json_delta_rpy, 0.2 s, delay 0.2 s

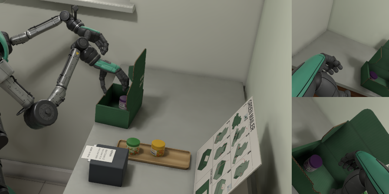R 567 -174 116, 16 -26 -95, 92 -32 24, 62, tips 15 8 125, 21 85 126, 4 85 125, -13 86 122, -28 88 109. L 589 137 155, -3 -83 -56, -100 3 1, 56, tips 15 -12 124, 21 -82 125, 4 -83 125, -13 -83 122, -28 -84 109. Base. Camera -79 -1797 975, 39 80 -45, 92 -38 11

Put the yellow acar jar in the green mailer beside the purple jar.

{"right": {"position": {"x": -27.1, "y": -35.7, "z": 4.1}, "grip": 0.67, "index": {"index_x": 0.1, "index_y": 1.6, "index_z": 0.0}}}
